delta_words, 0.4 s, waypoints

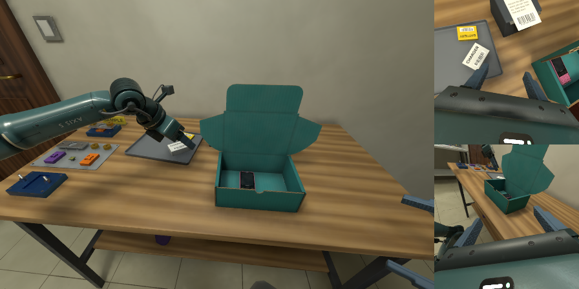R 309 281 144, -68 25 69, 58 -40 71, 110. L -108 298 441, 39 82 42, 74 -1 -67, 75. Base. Camera 410, 0 58 81, 100 0 0

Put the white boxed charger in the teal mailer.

R right 0 L left 59 down 44 away 71 tipaway 1 cw 17 B500500500
